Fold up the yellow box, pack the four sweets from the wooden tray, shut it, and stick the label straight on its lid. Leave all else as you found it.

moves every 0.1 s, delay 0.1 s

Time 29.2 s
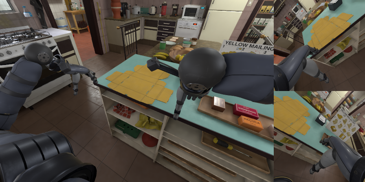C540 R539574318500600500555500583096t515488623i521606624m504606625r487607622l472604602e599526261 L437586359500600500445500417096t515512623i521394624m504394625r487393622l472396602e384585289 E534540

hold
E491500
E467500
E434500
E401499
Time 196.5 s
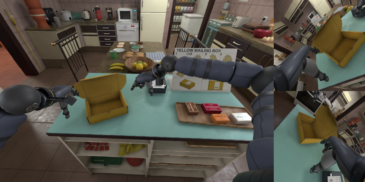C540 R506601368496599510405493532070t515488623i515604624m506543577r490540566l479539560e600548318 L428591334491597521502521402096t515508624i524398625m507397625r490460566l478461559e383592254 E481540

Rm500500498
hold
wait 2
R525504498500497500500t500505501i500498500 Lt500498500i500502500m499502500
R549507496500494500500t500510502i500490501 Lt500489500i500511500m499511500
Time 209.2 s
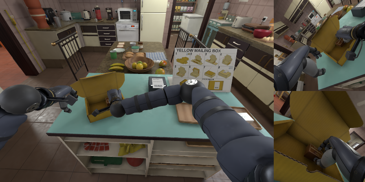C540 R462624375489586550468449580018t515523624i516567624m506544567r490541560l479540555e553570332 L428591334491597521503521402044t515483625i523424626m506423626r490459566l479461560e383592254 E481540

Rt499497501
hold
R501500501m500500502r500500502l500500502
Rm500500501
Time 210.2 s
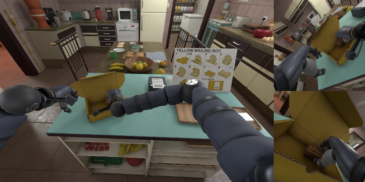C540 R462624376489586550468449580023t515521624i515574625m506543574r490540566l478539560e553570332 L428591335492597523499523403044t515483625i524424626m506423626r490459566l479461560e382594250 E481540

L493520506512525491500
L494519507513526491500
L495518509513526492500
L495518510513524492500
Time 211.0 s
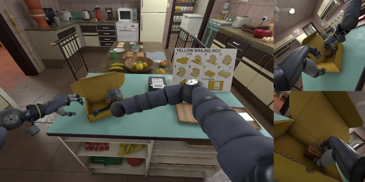C540 R462624376489586551468449580023t515521624i515574625m506543574r490540566l478539560e553570332 L425608343540581543447559439045t515483625i524424626m506423626r490459566l479461560e382604235 E481540

L500523511511521493500
L501521507508513495500
L500520503504506499500
L500518500
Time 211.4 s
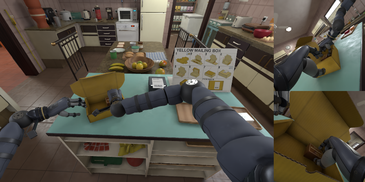C540 R462624376489586550468449580023t515521624i515574625m506543574r490540566l478539560e553570332 L426617347558570541440571463045t515483625i524424626m506423626r490459566l479461560e391609244 E481540

R499500500 L500513499
R498500503501499500500e498495501 L500506500500500500500
R498500505500498500500e499495501
R497500507500498500500 Lm500503500
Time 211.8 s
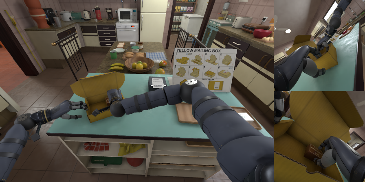C540 R462624377489585551467448579023t515520624i515574625m506543574r490540566l478539560e553569333 L426620348559570541440572464046t515483625i524422626m506421626r490459566l479461560e392611245 E481540

R497500506500498500500
R497500505500497500500 Li500503500m500504499
R498500505
Li500503499m500504499
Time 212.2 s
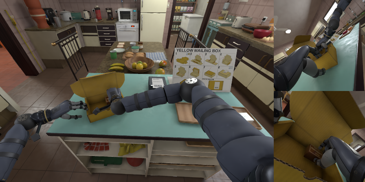C540 R460624379487585550464449578024t515520624i515574625m506543574r490540566l478539560e553569333 L426620348559570541440572464046t515483624i524422626m506421626r490459566l479461560e392611245 E481540

Rt501501500 Lm500504499
Rt501501501 Li500503499m500505499
Li500503500
R502493497494499498500t500491500i500509500
R506479490484498493500t500480499i500517500 Li500503500
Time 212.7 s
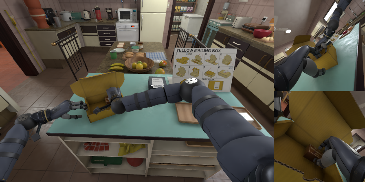C540 R461623379487586549463450578024t515519625i515574625m506543574r490540566l478539560e553567333 L426620348559570541440572464046t515483624i524422625m506422625r490459566l479461560e392611245 E481540

R508466485478496489500t500483499 Lm500505499
R510458483477494488500t500491500e508453501 Le500500501
R521464485481495490500e518461498 Li500504500m500506499
R539480487488499495500e534480495
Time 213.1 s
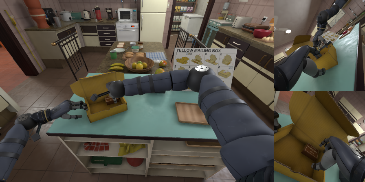C540 R465608372499598521453481586050t515502624i515590625m506543574r490540566l478539560e559550333 L426620348559570541440572464046t515483624i524423625m506422625r490459566l479461560e393611245 E481540

R554494490495503498500e549491491
R559501492498504499500 Lm500507499
R559503493499504499500
R558504493500505499500
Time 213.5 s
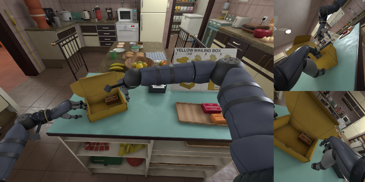C540 R489606367503599513455489589049t515502625i515591625m506543574r490540566l478539560e581549328 L426620348559570541440572464045t515483624i524423625m506423625r490459566l479461560e392611245 E481540

R558503492500505500500e551503475
R559503492499504500500e550501470
R559503493500504499500 Li499503500
R558503493500505499500
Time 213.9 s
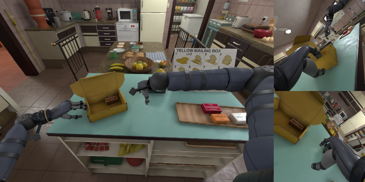C540 R515607364504599513462489592049t515502625i515591625m506543574r490540566l478539560e604551315 L426620348559569542440572464045t515483624i524424625m506423625r490459566l479461560e392611245 E481540

R558503492499505500500 Lm500507499
R558503492499504500500
R558503492500504499500
R557502493500505500500
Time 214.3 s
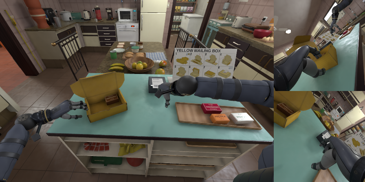C540 R541608360505599513468489594049t515502625i515591625m506543574r490540566l478539560e622554294 L426620348559569542440572464045t515483624i523424626m506423625r490459566l479461560e392611245 E481540

R557502493500505500500
R558503492500504499500
R558503492499504499500e515509449
R557502493499505500500e511511452 Li500502500
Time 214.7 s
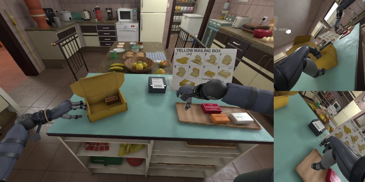C540 R567610357506599513474489596049t515502625i515591625m506543574r490540566l478539560e632558271 L426620348559569542440572465045t515483624i523424626m506423625r490459566l479461560e392611245 E481540

R556502493500505500500e507511455
R556503493500504500500
R555503493500504500500
R554502493500504499500
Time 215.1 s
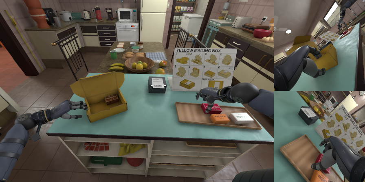C540 R593610354506599512481489598049t515502625i515591625m506543574r490540566l478539560e634561253 L426620348559569542440572464045t515483624i523423626m506423626r490459566l479461560e392611245 E481540

R554502493500504499500e499503473
R554503493500505500500e498505478
R554502493500505500500e498503483 Li500502499m499507498
R554502493500504500500e498502486
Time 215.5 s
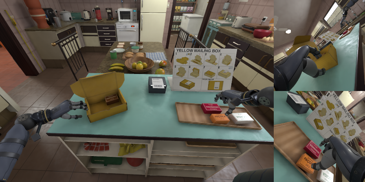C540 R617612350507599512488489599049t515502625i515591625m506543574r490540566l478539560e634562242 L426620348559569542440572464045t515483624i524423626m506423626r490459566l479461560e392611245 E481540

R553502493500504499500e499500491
R553503493500504499500e499502493
R540502494500503499500 Li501502500m500507499
R519500498
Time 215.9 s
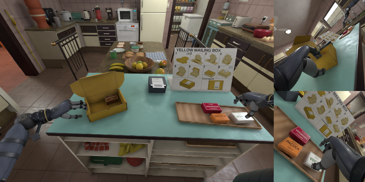C540 R641612347508599512494489599049t515502625i515591625m506543574r490540566l478539560e633563239 L426620348559570541440572465045t515483624i524423625m506423625r490459566l479461560e392610245 E481540

hold
Li500501500m501507499
hold
hold
